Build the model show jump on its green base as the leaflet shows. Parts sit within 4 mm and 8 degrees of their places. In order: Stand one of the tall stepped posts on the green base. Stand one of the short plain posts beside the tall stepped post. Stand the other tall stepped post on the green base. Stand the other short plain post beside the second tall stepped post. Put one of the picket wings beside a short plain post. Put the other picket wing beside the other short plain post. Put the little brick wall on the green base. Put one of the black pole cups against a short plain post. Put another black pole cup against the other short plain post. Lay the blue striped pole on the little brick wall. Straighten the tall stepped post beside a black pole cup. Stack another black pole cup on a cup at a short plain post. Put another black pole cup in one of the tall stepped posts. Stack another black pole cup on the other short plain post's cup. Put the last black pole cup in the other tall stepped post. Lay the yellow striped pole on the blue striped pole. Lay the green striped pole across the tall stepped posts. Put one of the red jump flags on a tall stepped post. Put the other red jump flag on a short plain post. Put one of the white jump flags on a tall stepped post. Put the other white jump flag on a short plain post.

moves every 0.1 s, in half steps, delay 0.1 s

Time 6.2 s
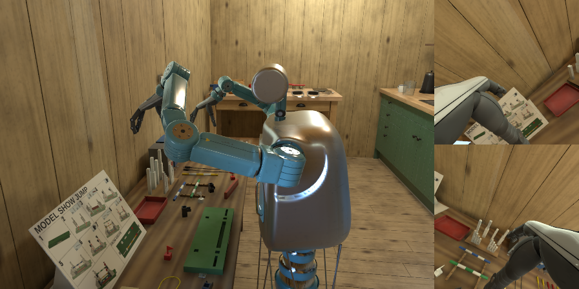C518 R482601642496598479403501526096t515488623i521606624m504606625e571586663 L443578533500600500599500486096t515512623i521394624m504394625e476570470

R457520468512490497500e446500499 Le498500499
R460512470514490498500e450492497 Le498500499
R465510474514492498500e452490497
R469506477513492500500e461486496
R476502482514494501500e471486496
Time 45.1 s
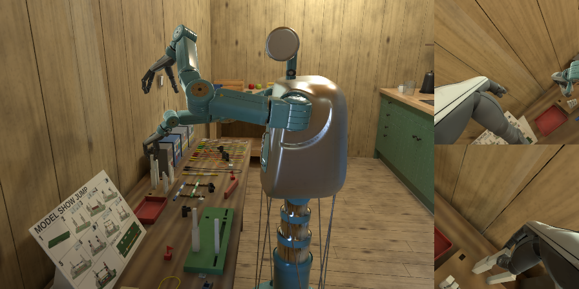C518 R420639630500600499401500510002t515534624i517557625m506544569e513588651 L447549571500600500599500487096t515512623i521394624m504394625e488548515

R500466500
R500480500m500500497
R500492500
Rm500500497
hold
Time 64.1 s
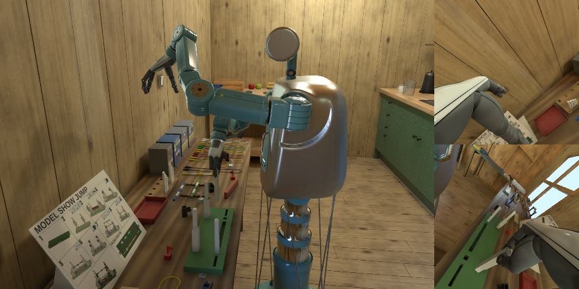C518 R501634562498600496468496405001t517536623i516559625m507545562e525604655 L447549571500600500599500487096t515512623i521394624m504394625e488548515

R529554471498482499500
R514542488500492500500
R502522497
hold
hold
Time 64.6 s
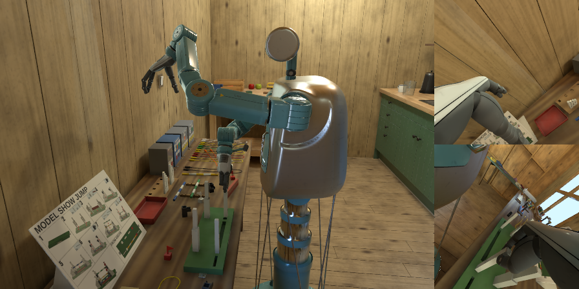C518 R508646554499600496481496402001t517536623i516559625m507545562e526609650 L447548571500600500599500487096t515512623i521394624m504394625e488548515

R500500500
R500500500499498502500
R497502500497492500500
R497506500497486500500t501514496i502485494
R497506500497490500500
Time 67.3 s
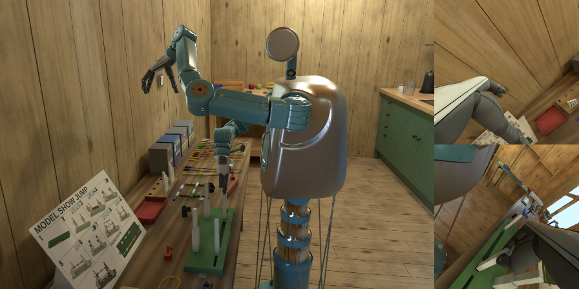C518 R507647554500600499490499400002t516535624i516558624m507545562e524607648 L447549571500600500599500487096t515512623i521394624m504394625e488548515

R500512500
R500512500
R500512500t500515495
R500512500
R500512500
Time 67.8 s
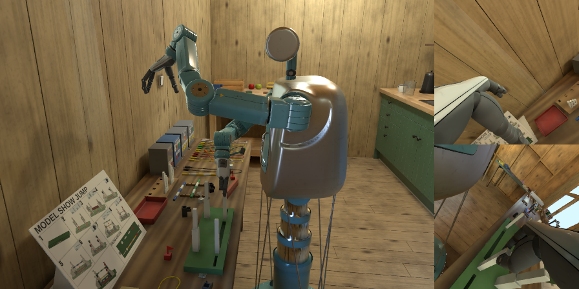C518 R507651554500600499490499400002t516535624i516558624m507545562e525608648 L447548571500600500599500487096t515512623i521394624m504394625e488548515

R500508500
R500504500
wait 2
Rt500509497i501492497
Rt500501500i500499500
Rt500499500i500501500
Rt500498500i500501500
Rt500498500i500502500
Rt500498500i500502500
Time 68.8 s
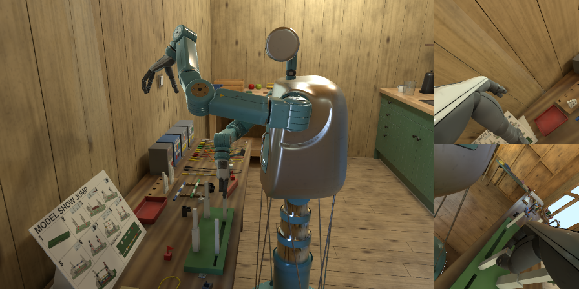C518 R507652554500600499490499400005t516533624i516560625m507545562e525609648 L447549571500600500599500487096t515512623i521394624m504394625e488548515

Rt500494500i500506500m500500502
Rm500499507
Rm500499505
Rm500500506
Rm500500503
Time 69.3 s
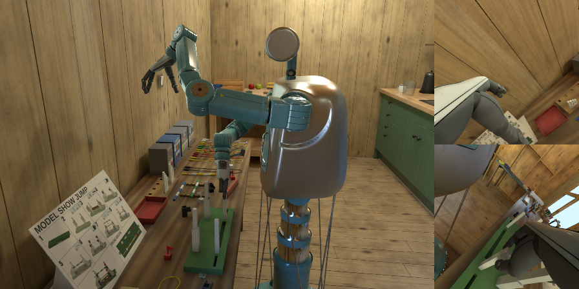C518 R507652554500600499490499400013t515527624i516567625m507544568e525609648 L447548571500600500599500487096t515512623i521394624m504394625e488548515

hold
Rm499500502
Rm499500502
R500492500m500500502
R500480500m500500502
R500462500m500500502
R500444500m500500502
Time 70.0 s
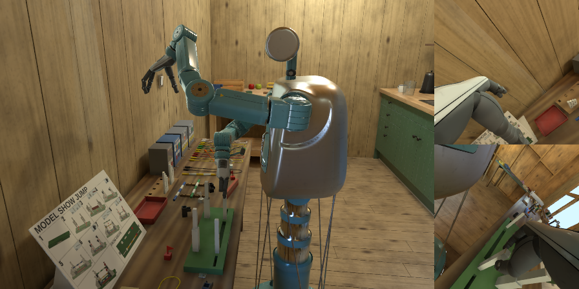C518 R507650554500600499490499400014t515527624i516567625m506544572e525608648 L447549571500600500599500487096t515512623i521394624m504394625e488548515

R500438500
R500448500
R500464500
R500484500
hold
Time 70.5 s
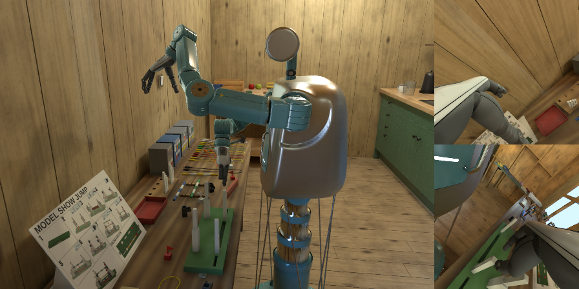C518 R507637554500600499490499400014t515527624i516567625m506544574e520603648 L447549571500600500599500487096t515512623i521394624m504394625e488548515

hold
B501497500
B504486500
B509471500
B513458500
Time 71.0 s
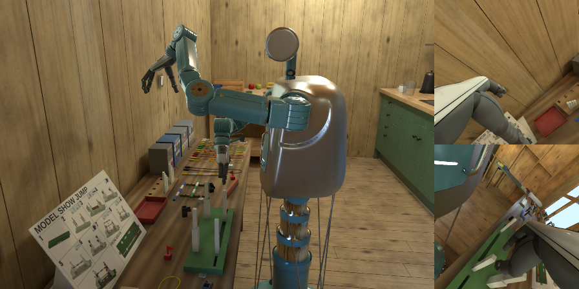C518 R507637557500600499490499400014t515527624i516567625m506544574e520603650 L446548573500600501599500487096t515512623i521394624m504394625e487548517

B514453500
B513456500
B510467500
B505483500
hold
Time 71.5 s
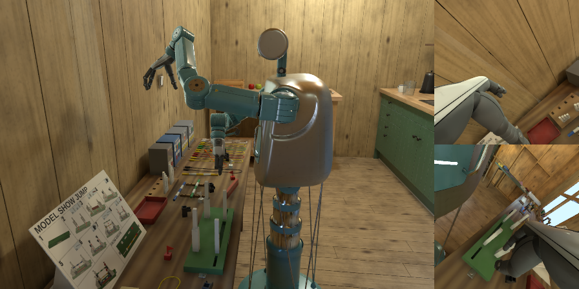C518 R503637581500600498490498400014t515527624i516567625m506544574e516603673 L443549598500600500599500487096t515512623i521394624m504394625e483548540

hold
hold
hold
hold
hold
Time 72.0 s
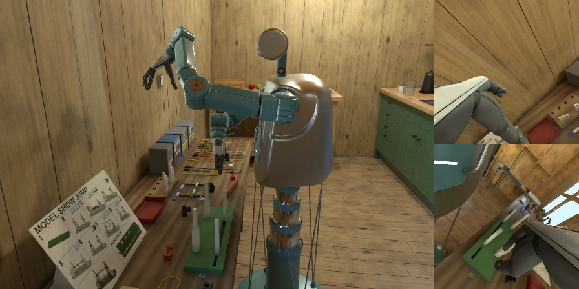C518 R503637580500600499490499400014t515527624i516567625m506544574e516603674 L443549597500600500599500487096t515512623i521394624m504394625e483548541

hold
hold
R499500504 L499502502m500501500
R494502518500504500500 L499518504t500494501i500506501m500506500e498506496
R490504537500510500500 L497538510t500489501i500511501m500512500e496508485
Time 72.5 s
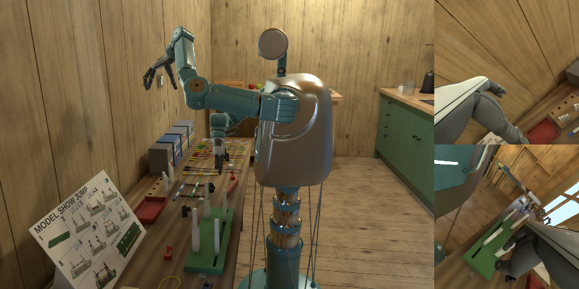C518 R503637581500600499490499401014t515527624i516567625m506544574e516603674 L443549597500600500599500487096t515512623i521395624m504394625e483548541

R481506566500518500500 L494564518t500489501i500512501m500512500e495514476
R475508591500524500500 L492586524t500488500i500512500m500512500e495518474
R470508605500528500500 L494600528t500488500i500511500m500512500e496518475
R470512607501530498500 L494606528t500488500i500511500m500512500e497520480
R467508608500530500500 L491606528t500488500i500511500m500512500e498530493
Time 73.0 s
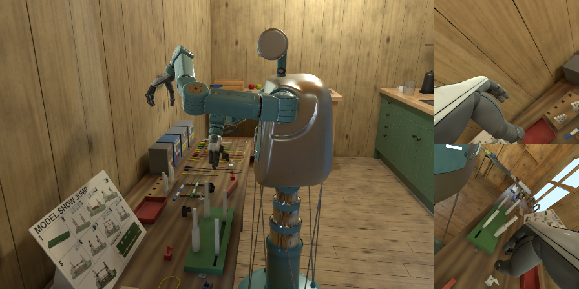C518 R497639602500600499470499404014t515527624i516567625m506544574e525602690 L441569603500600500599500487065t515494624i521414626m504413625e482552536

R469510609500528500500 L491608528t500489500i500511500m500512500
R468510611503528500500 L493608530t500490500i500512500m500512500
R469510609503530500500 L493606530t500491500i500513500m500512500
R469510609500530500500 L493606530t500491500i500506500m500505500
R469510609500530500500 L491606528t500495500m500502500
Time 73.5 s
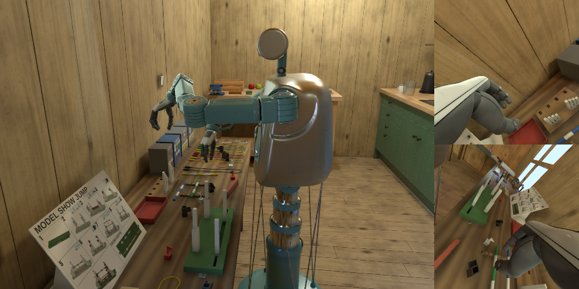C518 R488641630500600499446499416014t515527624i516567625m506544574e541595709 L439598611500600500599500487032t515478625i521432626m504432625e482564537

R468510611501530498500 L491608528t500492498i500507498m500504499e508548526
R469510609501528498500 L491608528t500499500i500502500m500503500e510544527
R470510605502528501500 L493606530t500495499i500504499m500502499
R471508596502526501500 L494604528t501485496i500509497m500504498
R480508574500520500500 L494600525t500500501i500501500m500501500
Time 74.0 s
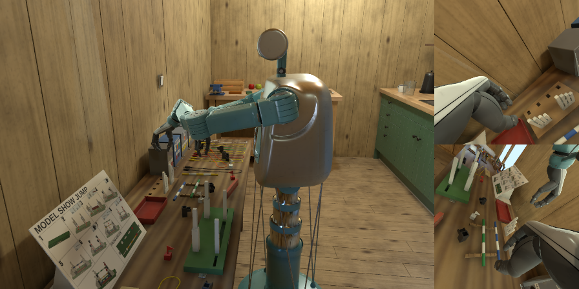C518 R480644659500600500426499433014t515527624i516567625m506544574e553586718 L437626618501600500599499487020t515471624i521437625m504435625e485577544

R486506549500514500500 L493594522t500494499i500504500m500503500
R492502524 L495572516t499508502i500493502m500498501
L498548509m500498501
L499524502
R501500498
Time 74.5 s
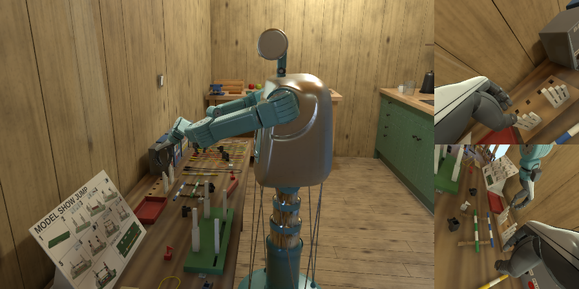C518 R477644668500600500420500439014t515527624i516567625m506544574e556584720 L436646623501600500599499487020t515470624i521436625m504435625e490587552

L500500500
hold
L500502500t500498500i500502500m500502500
L501518498t501495499i500503499m500502499
L502538497499502502500t500498500i500502500m500501500e506510505
L502556497t501495499i500503499m500502499
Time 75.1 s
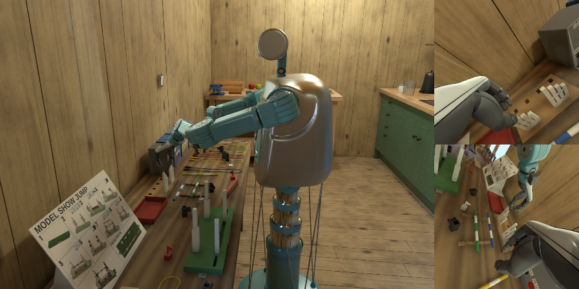C518 R478644668500600500420500439014t515527624i516567625m506544574e557584720 L436649622500600500599500486017t515469624i521437625m504437625e491588553

L501564498t501490498i500506499m500503499
L500560500t500499500i500501500m500501500
L500544500t499505501i500498501m500499501
L500524500
L500508500
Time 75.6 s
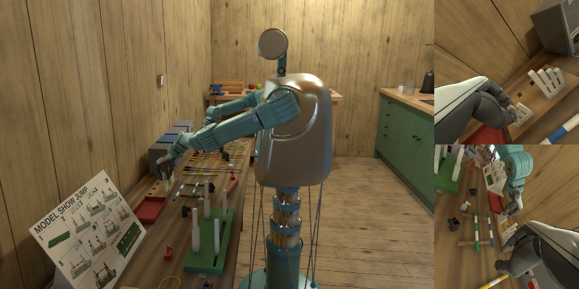C518 R478645668500600500420500439014t515527624i516567625m506544574e557584720 L436662622500600500599500486014t515467624i521438625m504438625e495593557

hold
hold
hold
hold
Lt500495500i500505500m500505500
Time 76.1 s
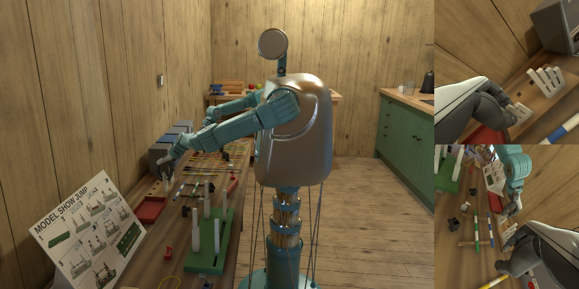C518 R478644668500600500420500439014t515527624i516567625m506544574e557584720 L436663622500600500599500486018t515470624i521437625m504437625e495594557

hold
Li500505500m500505500
Lt500496500i500505500m500506500
Lt500496500i500505500m500505500
Lt500498500i500506500m500506500
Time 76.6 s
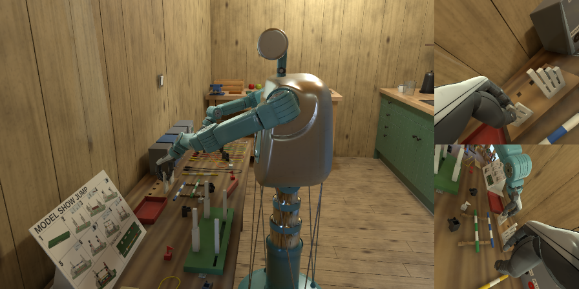C518 R478644668500600500420500439014t515527624i516567625m506544574e557584720 L436663622500600500599500486006t515465624i521443626m504444626e495594557

Lt501497499i500503499m500502499
Lt501489496i499506497m500503497
Lt502482493i499509495m500504496
Lt502481493i499511495m500505497
L502494501m500506498
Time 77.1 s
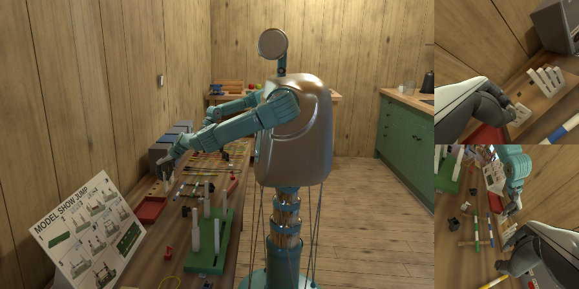C518 R478645668500600500420500439014t515527624i516567625m506544574e557584720 L436663622500600500599500486003t515463624i521445625m504445625e495594557

L502484501
L500472500
L498462499m501506497
L500460500
L500468500
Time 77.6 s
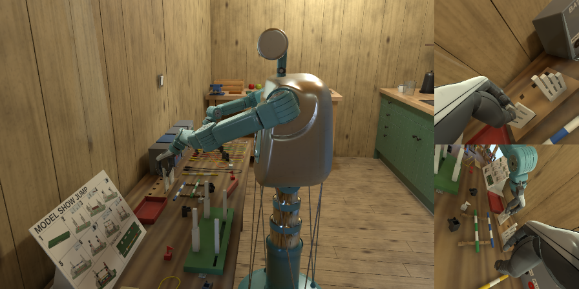C518 R478644668500600500420500439014t515527624i516567625m506544574e557584720 L436656622499600500599501486003t515463624i521445625m504445625e493592555

L500480500
hold
hold
L500500500
hold
L501492496500502500500
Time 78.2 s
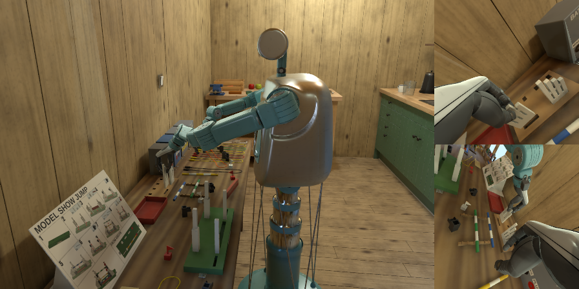C518 R478644668500600500420500439014t515527624i516567625m506544574e557584720 L436653622500600500599500486003t515463624i521445625m504445625e492590553

L504476488500506500500e485486474
L511464471500514500500
L521462451500528500500
L529464434500536497500
L532468427500540497500
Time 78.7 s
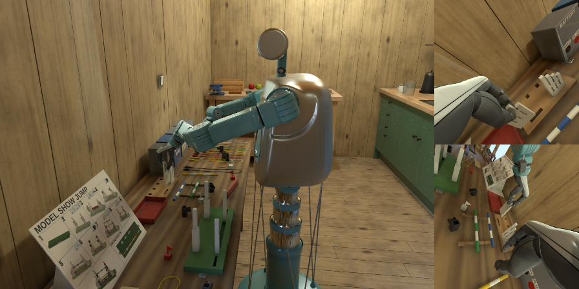C518 R478645668500600500420500439014t515527624i516567625m506544574e557584720 L439646615499600500596501472003t515463624i521445625m504445625e488588542

L533472425500542500500
L533476425500542500500e504474391
L533476425501540498500
L533478425500540497500
L533478422498542499500
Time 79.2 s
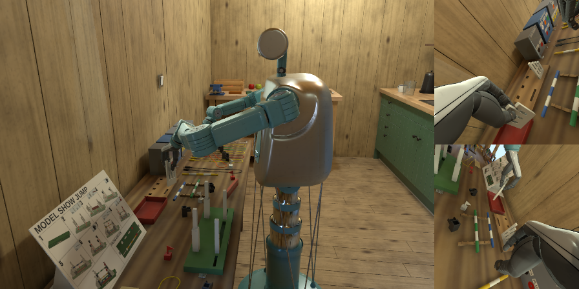C518 R478644668500600500420500439014t515527624i516567625m506544574e557584720 L448638595499600500579501439003t515463624i521445625m504445625e488583512

L533478422500542500500
L532478424501542498500
L533478425501542498500
L532478424500540497500
L532478424498540499500
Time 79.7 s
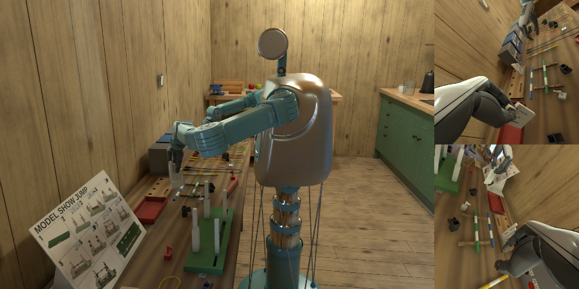C518 R478645668500600500421500439014t515527624i516567625m506544574e557584720 L457633575499600501551501414003t515463624i521445625m504445625e496575490

L532478424500542500500
L532478424501542498500
L532476424501540498500
L532478424500540500500
L532478424500542500500
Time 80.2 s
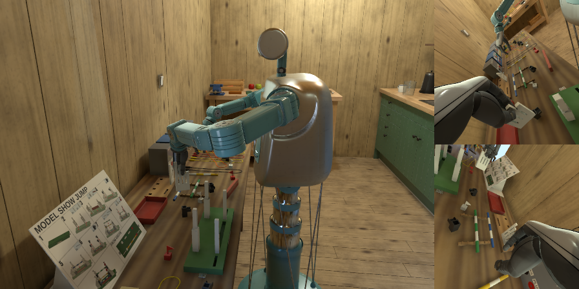C518 R478645668500600500421500439014t515527624i516567625m506544574e557584720 L466627555499600501517501402003t515463624i521445625m504445625e508570474

L532478424501542498500
L532478424501542498500
L532478424501542498500
L532478424498540499500
L532478424498540499500
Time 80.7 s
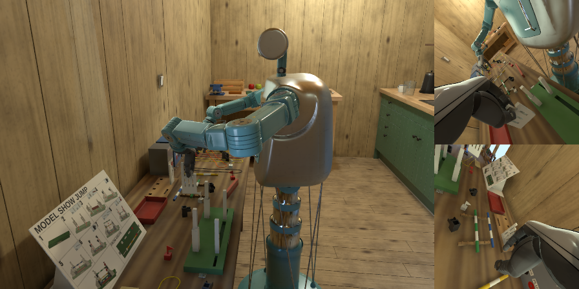C518 R478644668500600500420500439014t515527624i516567625m506544574e557584720 L475621535499600502480502402003t515463624i521445625m504445625e519567466

L531478421500542500500
L531478421501542498500
L532478424500540497500
L530478423498540499500
L530478423500542500500
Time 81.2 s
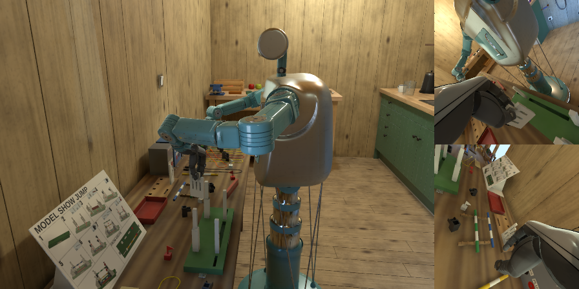C518 R478644668500600500420500439014t515527624i516567625m506544574e557584720 L484615515501600502446502416003t515463624i521445625m504445625e527564462

L532478424500542500500
L532482424498540499500
L531490421498540499500
L532508424500542500500
L530530430500542500500t501483494
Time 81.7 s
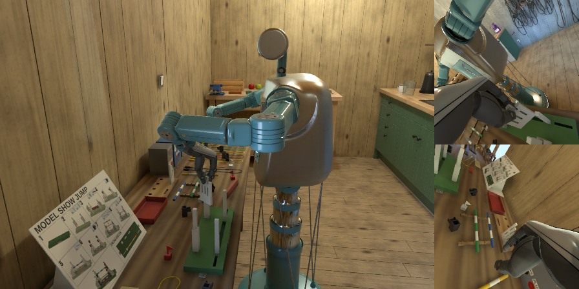C518 R478644668500600500420500439014t515527624i516567625m506544574e557584720 L492611495501600502419502441003t515463624i521445625m504445625e534561459

L523552445500540497500
L515568464498540499500
L508578479498540499500
L504584491500540500500
L501586498500540500500e473518510
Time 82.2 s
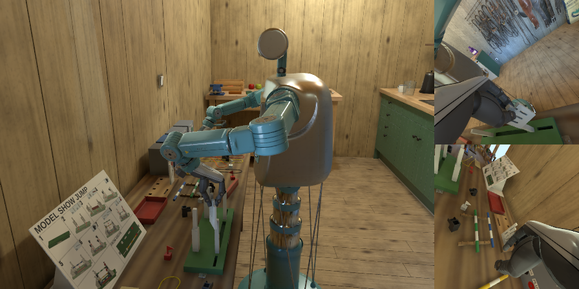C518 R478645668500600500420500439014t515527624i516567625m506544574e557584720 L497627484503600502403503475003t515463624i521445625m504445625e535563459

L500584500500540500500e468518513
L498582499499540502500
L500584500499540502500
L502574501500532500500
L502556501500520500500
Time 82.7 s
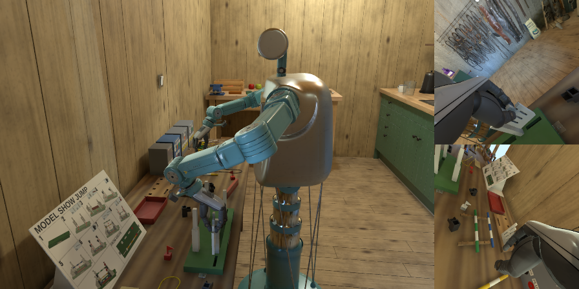C518 R478644668500600500420500439014t515527624i516567625m506544574e557584720 L497650484503600501401503511003t515463624i521445625m504445625e527569462

L500534500
L500514500
L500502500500500500500
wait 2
L501502498
L503506500
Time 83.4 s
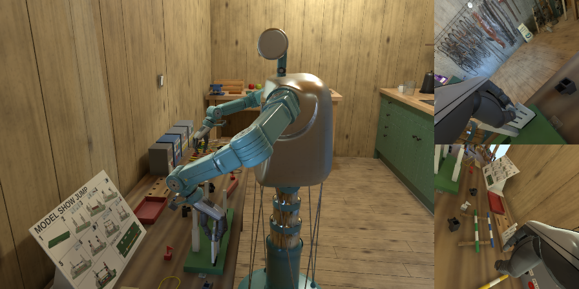C518 R478644668500600500420500439014t515527624i516567625m506544574e557584720 L497656484503600501402503517003t515463624i521445625m504445625e524573464

L504510498502498501500
L504510498
L501508498
L500508500
L500508500
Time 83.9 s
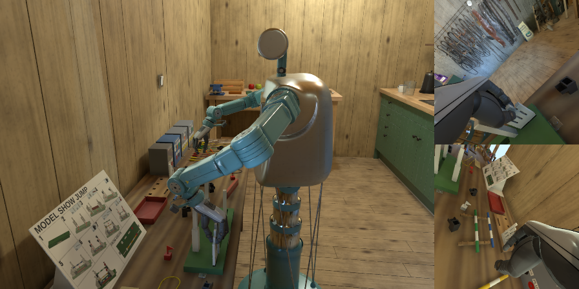C518 R478644668500600500420500439014t515527624i516567625m506544574e557584720 L498658484503600502401502516003t515463624i521445625m504445625e525573464

L500510500
L500512500
L500512500
L500512500
L500512500
